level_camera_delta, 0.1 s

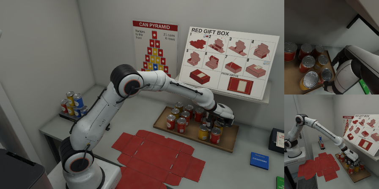R 360 882 897, 0 100 0, 94 0 33, 41, tips 22 23 177, 21 109 178, 9 62 105, -14 57 94, -30 55 85. Base. Camera 1011, -4 58 81, 100 6 0

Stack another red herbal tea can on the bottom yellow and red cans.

R500503500500500500501t500500500i500500500m499500500r500500500l500500500 B500500500
